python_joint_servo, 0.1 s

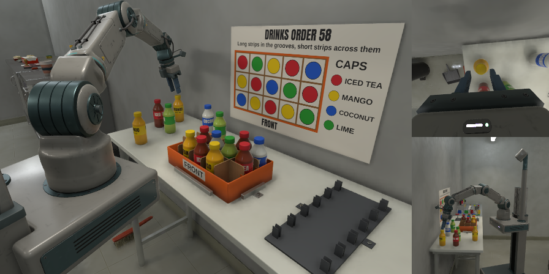R joints -29 58 -12 52 1 61 42, 733 259 160, 22 -8 -97, -33 -94 1, 43. Torso joints 533. Base. Camera -226 -519 434, 77 50 -39, 53 -85 -2
arm.servo_j([-0.512, 1.006, -0.216, 0.914, 0.016, 1.057, 0.741])
arm.gripper.move(0.043)
torso.move(0.533)
base.move(0.000, 0.000, 0.000)

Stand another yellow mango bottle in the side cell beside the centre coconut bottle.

arm.servo_j([-0.509, 1.012, -0.215, 0.920, 0.017, 1.045, 0.739])
